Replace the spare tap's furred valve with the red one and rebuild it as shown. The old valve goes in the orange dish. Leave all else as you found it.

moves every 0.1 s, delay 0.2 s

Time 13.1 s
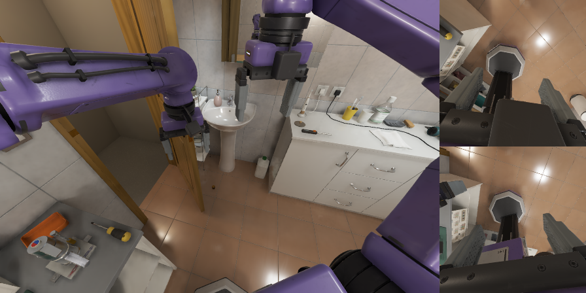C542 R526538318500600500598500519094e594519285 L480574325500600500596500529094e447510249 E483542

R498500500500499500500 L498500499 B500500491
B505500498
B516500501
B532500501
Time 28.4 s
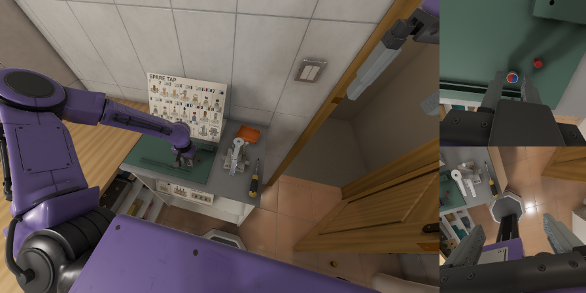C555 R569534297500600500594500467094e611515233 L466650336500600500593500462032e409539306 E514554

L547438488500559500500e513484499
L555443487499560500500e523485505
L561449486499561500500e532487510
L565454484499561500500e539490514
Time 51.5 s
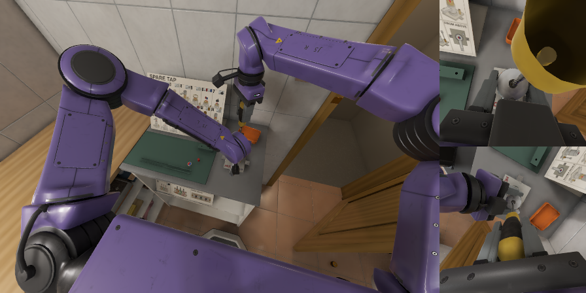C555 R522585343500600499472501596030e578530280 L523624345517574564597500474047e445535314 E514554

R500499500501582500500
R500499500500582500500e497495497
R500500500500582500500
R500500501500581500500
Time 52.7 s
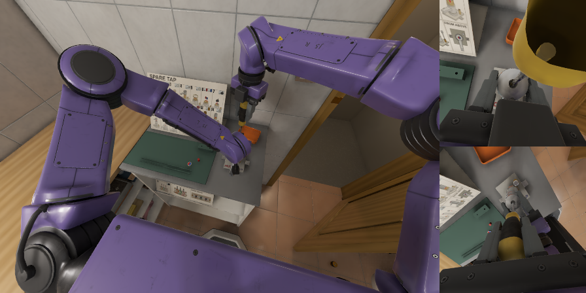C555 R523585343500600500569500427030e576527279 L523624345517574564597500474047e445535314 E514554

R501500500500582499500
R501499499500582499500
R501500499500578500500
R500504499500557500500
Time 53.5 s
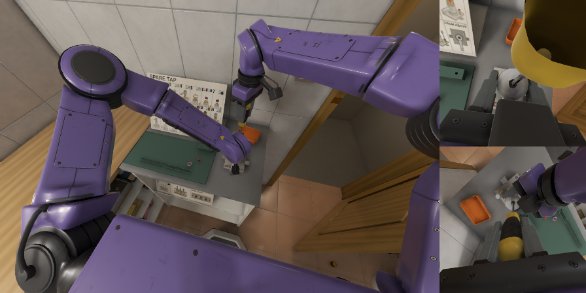C555 R523586343500600500434500424030e574525277 L523624345517574564597500474047e445535314 E514554

R500504501499422500500
R500504500499418500500
R500504500500417500500
R500504500500417500500
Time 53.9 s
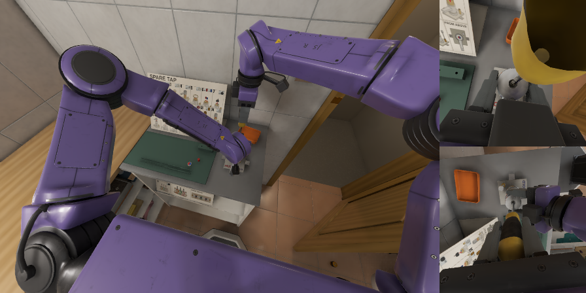C555 R523586344500600500507500400030e576526279 L523624345517574564597500474047e445535314 E514554

R500504500500417500500
R500504500499417500500e501504502
R500504500500417500500e500503502
R500504500500417500500
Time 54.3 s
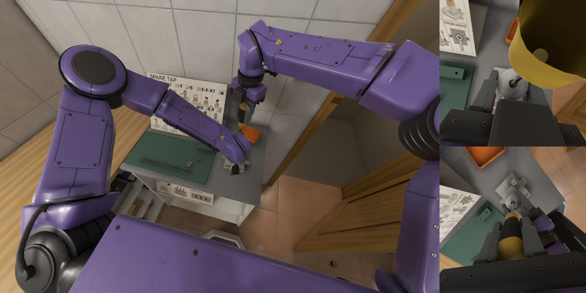C554 R523586344500600500575500434030e577528279 L523624345517574564597500474047e445535314 E514554

R500504499500417500500
R500504499500417500500
R500504499500417500500
R500504499500417500500
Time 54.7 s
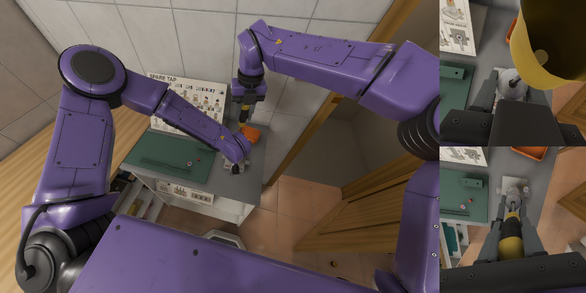C554 R522586343500600500599500517030e577528280 L523624345517574564597500474047e445535314 E514554

R500504499500417500500
R501504500500417500500
R501504500500417500500
R501504500500417500500
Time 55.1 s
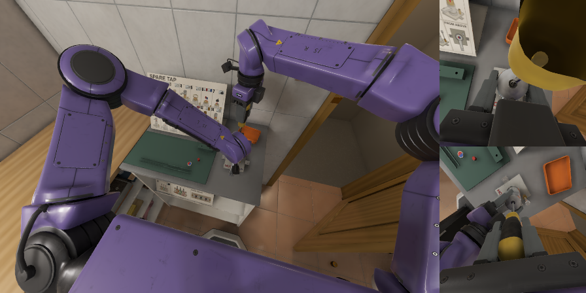C554 R522586343500600500539500592030e578529280 L523624345517574564597500474047e445535314 E514554

R501504500500417500500
R501504500500417499500
R501504500500421500500
R501504500500442500500
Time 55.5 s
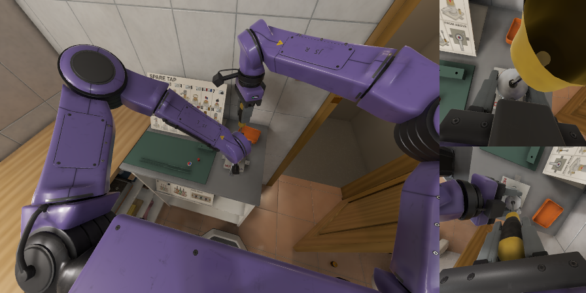C554 R522586343500600500463500593030e579530281 L523624345517574564597500474047e445535314 E514554

R500504500500466500500
R500504500
hold
hold
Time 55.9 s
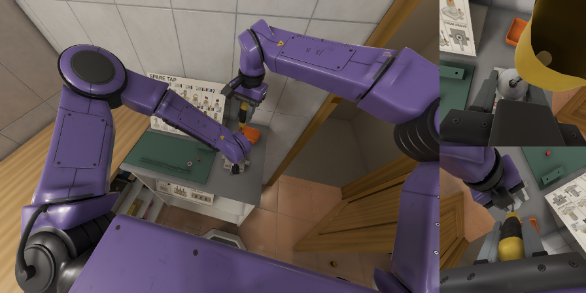C554 R523586343499600500417499556030e579531281 L523624345517574564597500474047e445535314 E514554

hold
R500499500
R500496500499503500500
R500495500499524500500e496495498
R500495500499548500500
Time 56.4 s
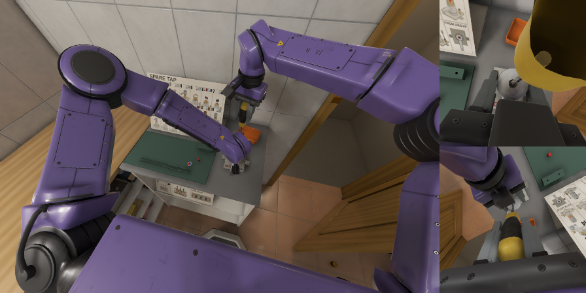C555 R523586343500600500416500554030e579531280 L523624345517574564597500474047e445535314 E514554

R499497500500569499500
R499499500500578499500
R499499500500581500500
R500500500500581500500
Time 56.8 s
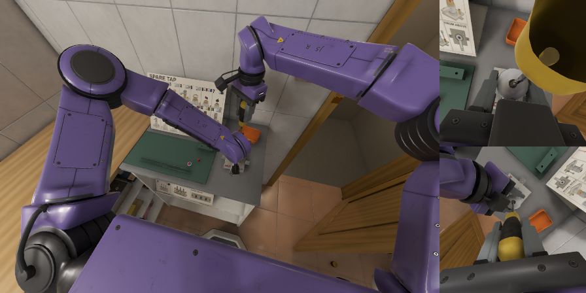C555 R523585343500600500452500588030e578530280 L523624345517575564597500474047e445535314 E514554

R500499500500581500500
R500500500500581500500
R500499501500582500500e497495498
R500500501500582500500
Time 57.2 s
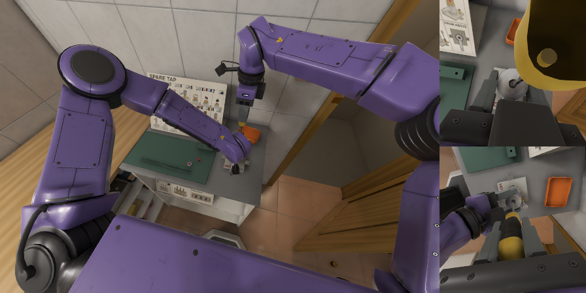C555 R522585343500600499547501588030e578529280 L523624345517574564597500474047e445535314 E514554

R500499501500582499500
R500500500500582499500
R500500500500581499500
R500500500500581500500
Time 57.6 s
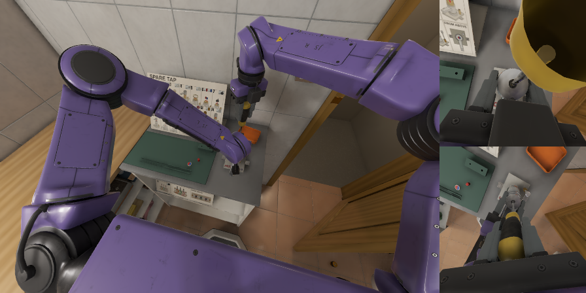C555 R522585343500600500596500529030e577528279 L523624345517574564597500474047e445535314 E514554

R501500500500581500500
R501499500500582500500
R501499499500582500500e496494496
R500499499500582500500
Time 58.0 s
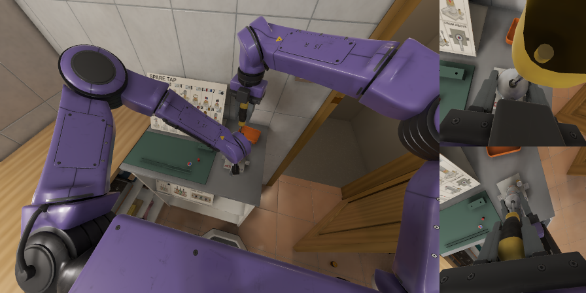C555 R522585343500600500583500445030e576527279 L523624345517574564597500474047e445535314 E514554

R500500499500582500500
R500500499499581500500
R501500499499581500500
R501500499499577500500
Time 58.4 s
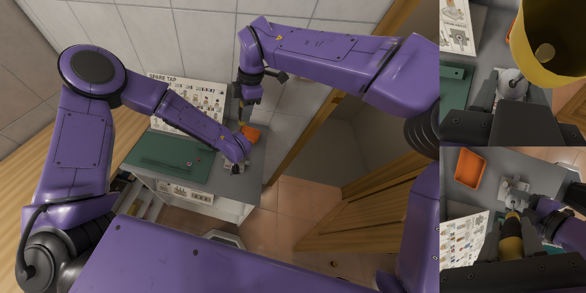C555 R523585343500600500498500400030e575525277 L523624345517574564597500474047e445535314 E514554

R500504500500557500500
R500507500500529500500
R500507500500489500500
R500505500500455500500
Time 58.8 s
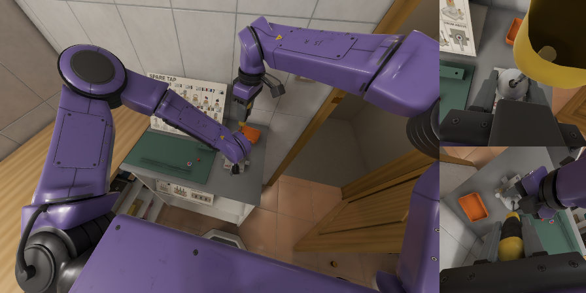C555 R523585343500600500437500422030e574524277 L523624345517574564597500474047e445535314 E514554

R500505500500432500500
R500504500500422500500
R500504500500419500500
R500504500500418500500
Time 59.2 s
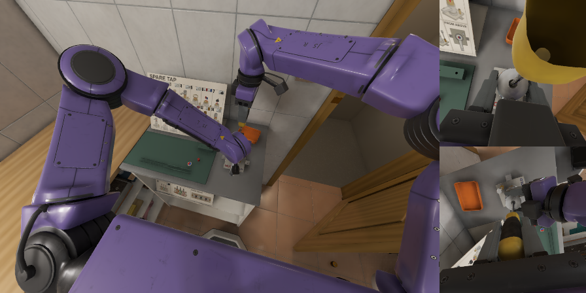C555 R523586343500600500475500403030e575525278 L523624345517574564597500474047e445535314 E514554

R500504500500417500500e501503503
R499504500499417500500
R499504500500417500500
R499504500500417500500
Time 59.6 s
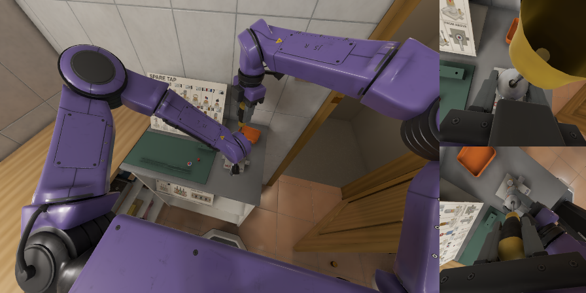C554 R523586344500600500559501419030e576527279 L523624345517574564597500474047e445535314 E514554

R500504500500417500500
R500504500500417500500
R500504500500417500500
R500504499500417500500
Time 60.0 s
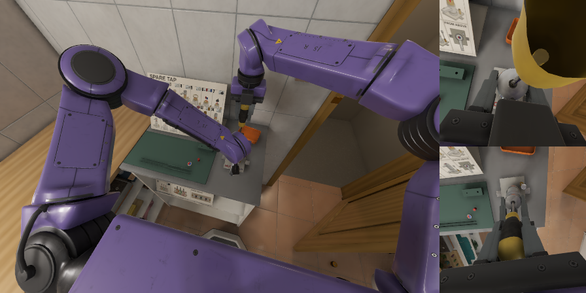C554 R522586343500600500600500495030e577528279 L523624345517574565597500474047e445535314 E514554

R500504499500417500500
R500504499500417500500
R500504500500417500500
R501504500500417500500
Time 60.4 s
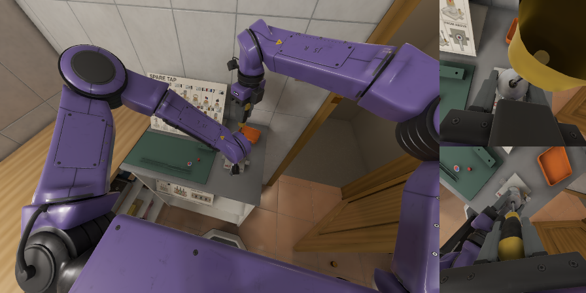C554 R522586343500600500567500574030e578529280 L523624345517574564597500474047e445535314 E514554

R501504500500417500500
R501504500500417500500
R501504500500417500500
R501503500500422500500
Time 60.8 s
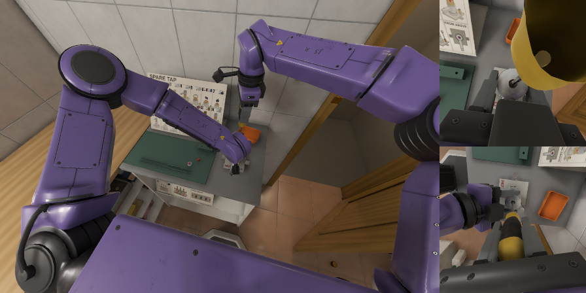C554 R522586343500600500474500596030e579530281 L523624345517574564597500474047e445535314 E514554

R500499500500442500500
R500496500500470500500
R500495500499510500500e496495498
R500495500500544500500
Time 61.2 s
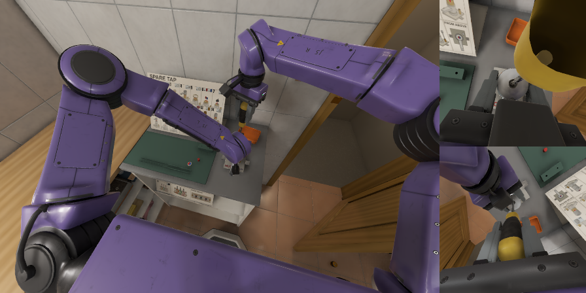C555 R523586343500600500418500558030e579531281 L523624345517574564597500474047e445535314 E514554

R499497500500568499500
R499499500500578499500
R499499500500581500500
R500499500500581500500
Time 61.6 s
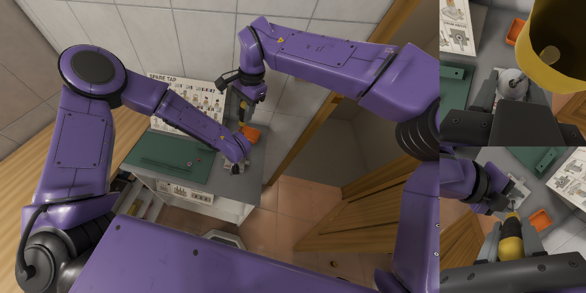C555 R523585343500600500452500588030e578529280 L523624345517574564597500474047e445535314 E514554

R500499500500581500500
R500500500500581500500
R500500501500581500500e497496498
R500500501500582500500
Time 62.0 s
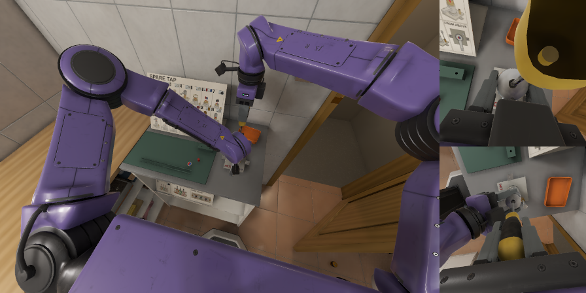C555 R522584343500600500537500593030e578529280 L523624345517575564597500474047e445535314 E514554

R500500501500582500500
R500499500500582500500
R500500500500581499500
R501500500500581499500
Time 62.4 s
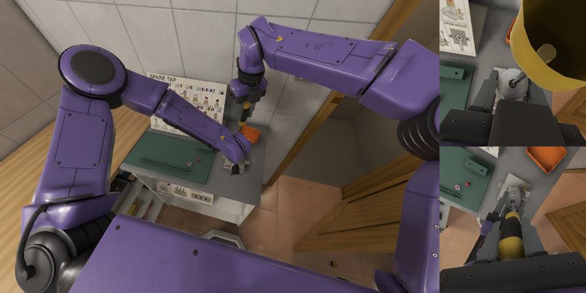C555 R522585343500600500596500529030e577528279 L523624345517574564597500474047e445535314 E514554

R501500500500582499500
R501499500500582500500
R500499499500582500500e496494496
R500499499500581500500
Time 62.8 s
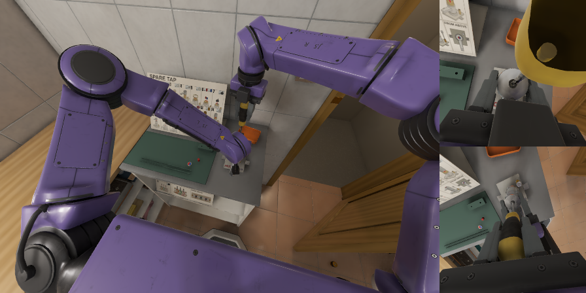C555 R523585343500600500583500444030e576527279 L523624345517574564597500474047e445535314 E514554

R500500499500581500500
R500500500500581500500
R501500499500582500500
R501500499499578500500
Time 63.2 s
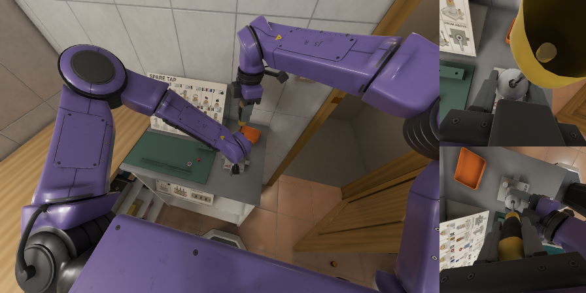C555 R523584343500600500510500400030e575525278 L523624345517574564597500474047e445535314 E514554

R500499499500557500500
R500499500500533500500
R500499500
hold
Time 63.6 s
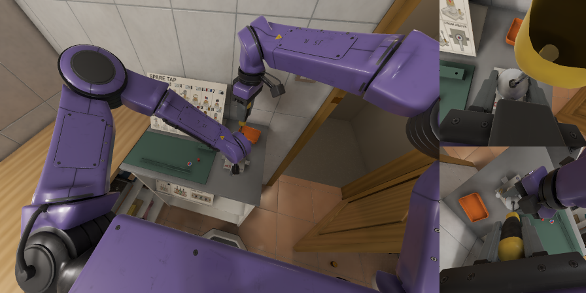C555 R523585343500600500437500422030e574524277 L523624345517574564597500474047e445535314 E514554

hold
hold
R500504500
R500508500500496500500
R500508500500476500500
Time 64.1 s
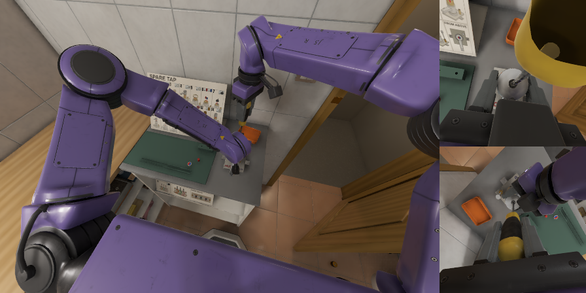C555 R523585343500600500432500427030e574524277 L523624345517574564597500474047e445535314 E514554

R500505500500452500500
R500504500500432500500
R500504500500422500500e503504503
R500504500500419500500
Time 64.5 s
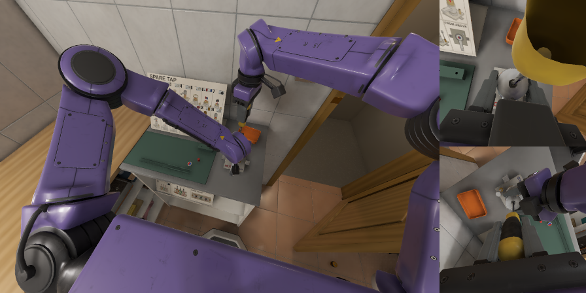C554 R523586343500600500455500411030e575525278 L523624345517574565597500474047e445535314 E514554

R500504500500418500500
R500504500500417500500
R500504500499417500500
R499504500499417500500
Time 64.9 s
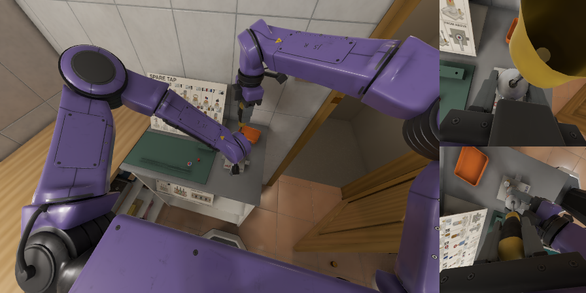C554 R523586343500600501549501413030e576527279 L523624345517574565597500474047e445535314 E514554

R499504500500418500500
R500504499500418500500
R500504499500418500500
R500504499500418500500
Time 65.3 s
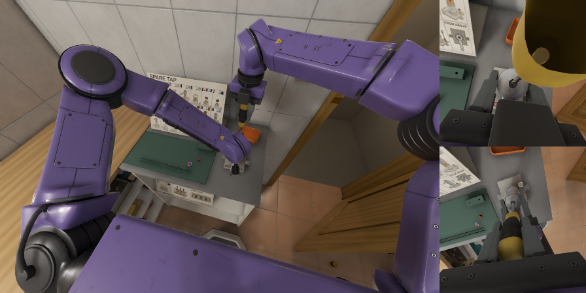C555 R522586344500600500596500473030e577528279 L523624345517574564597500474047e445535314 E514554

R500504500500417500500
R500504500500417500500
R500504500500417500500
R501504500500418500500
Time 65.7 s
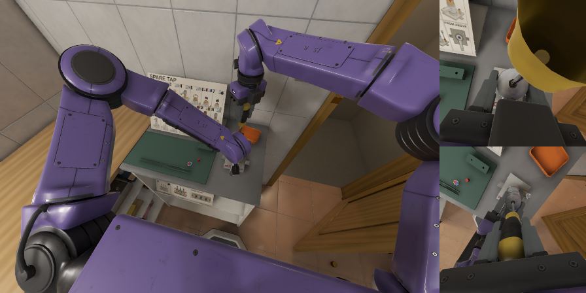C554 R522586343500600500582500557030e578529280 L523624345517574564597500474047e445535314 E514554

R501504500500418500500e501501500
R501504500500418500500
R501504500500417500500
R500504500500417500500
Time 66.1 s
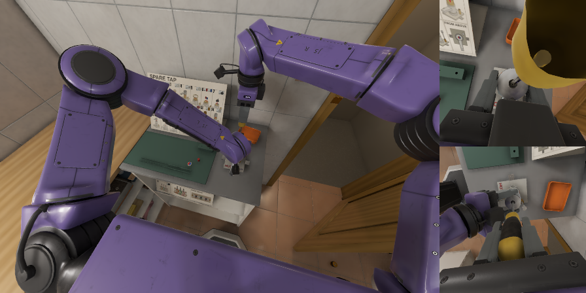C554 R522586343500600500507500600030e578530280 L523624345517574565597500474047e445535314 E514554

R501503500500422500500
R500499500500442500500
R500496500500470500500
R500495500500511500500
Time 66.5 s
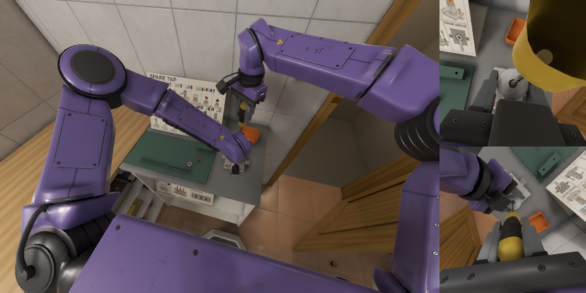C555 R523585343500600500423500564030e579530280 L523624345517574564597500474047e445535314 E514554

R499495500500545500500
R499497499500568500500
R499499500500577500500
R500500500500580500500
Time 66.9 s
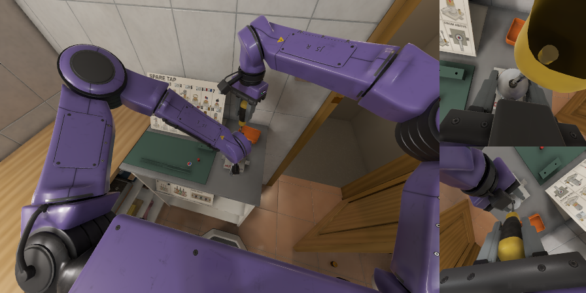C555 R522584343500600500443500582030e578530280 L523624345517575564597500474047e445535314 E514554

R500500500500581500500e497496498
R500499500500581500500
R499499500500581500500
R500499501500582500500
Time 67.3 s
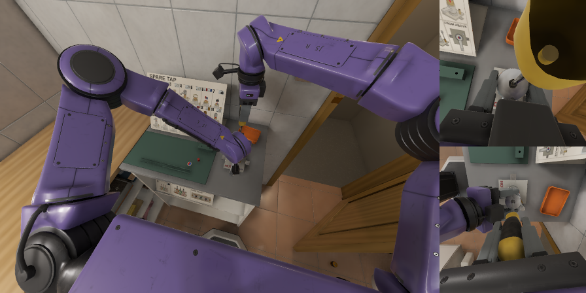C555 R522584343500600500516500599030e578529280 L523624345517575564597500474047e445535314 E514554

R500500500500582500500
R500500501500582500500
R500500500500581500500
R500500500500581500500e496495498
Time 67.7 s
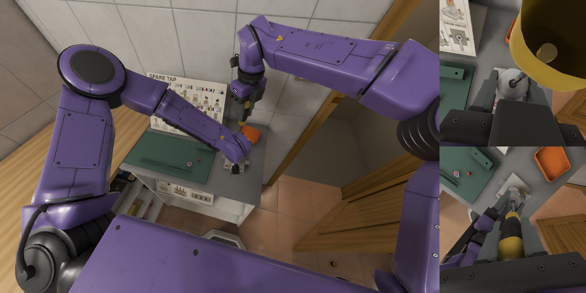C555 R522584343500600500587500550030e577528279 L523624345517574564597500474047e445535314 E514554

R501499500500581500500
R501499500500582500500
R501499500500582500500
R501500500499582500500
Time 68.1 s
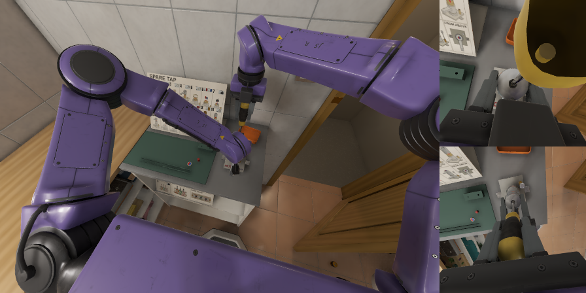C555 R522584343500600500593500464030e576527279 L523624345517575564597500474047e445535314 E514554

R501500500499582500500
R500500499500582500500
R500499499500581500500e495493496
R500499499500581500500
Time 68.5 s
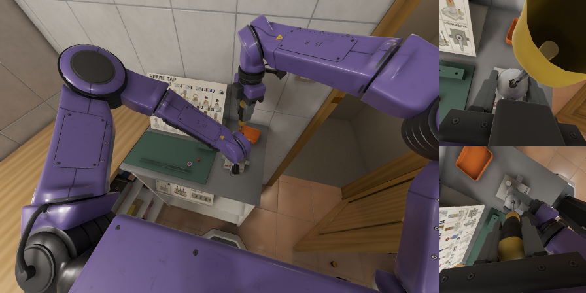C555 R523584343500600500520500402030e575526278 L523624345517574564597500474047e445535314 E514554

R501500499500577500500
R500504499500557500500
R500508499500529500500
R500508500499489500500
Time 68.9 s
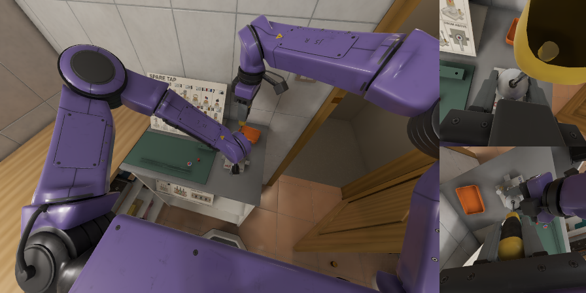C555 R523584343500600500441500419030e574524277 L523624345517574564597500474047e445535314 E514554

R500505500500455500500
R500504500500432500500
R500504500500422500500
R500504501499418500500
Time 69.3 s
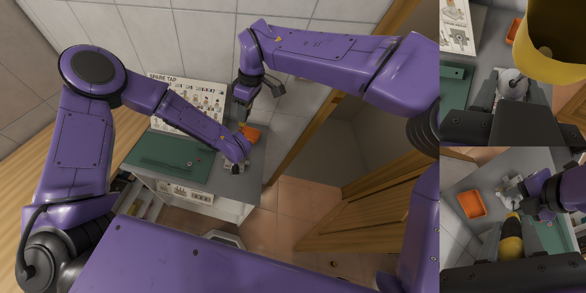C554 R523586343500600500455500411030e574524277 L523624345517574565597500474047e445535314 E514554

R500504501499417500500
R500504500500417500500
R500504500500417500500
R500504500500417500500
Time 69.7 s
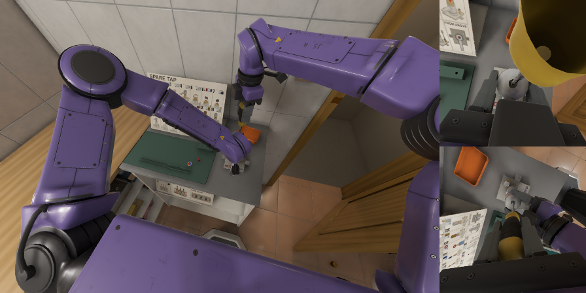C555 R523585344500600500540500408030e576526278 L523624345517574564597500474047e445535314 E514554

R500504500500417500500e501503502
R500504500500417500500
R500504500500417500500
R500504499500417500500
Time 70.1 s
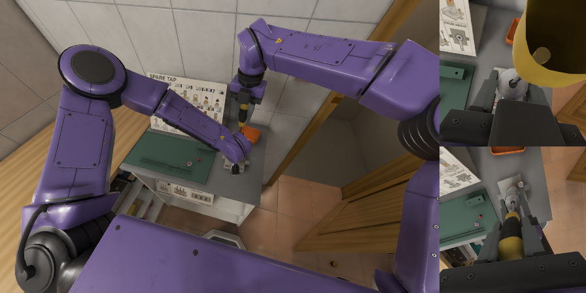C554 R522585344500600500596500473030e577528279 L523624345517574564597500474047e445535314 E514554

R500504500500417500500
R500504499500417500500
R500504500500417500500
R500504500500417500500
